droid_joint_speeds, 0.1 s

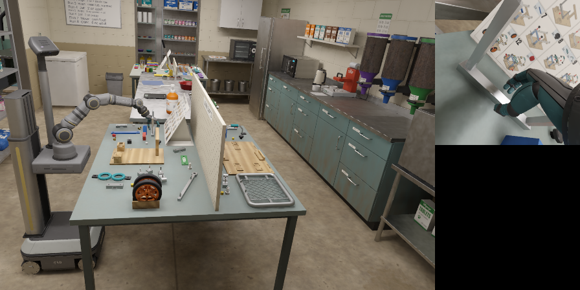R joints -27 39 1 66 -25 45 41, 608 246 28, 0 0 -100, 100 0 0, 36, tips 13 15 104, 18 64 105, 3 64 105. Torso joints 417. Base. Camera 659 -1951 831, 18 91 -38, 98 -16 8

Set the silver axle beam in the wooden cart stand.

[-0.02, 0.03, -0.01, 0.00, -0.01, -0.03, 0.02, 0.55, 0.000, 0.000, 0.000, 0.000, 0.000, 0.000, 0.000, 0.000, 0.000, 0.000, 0.000, 0.000, 0.00]
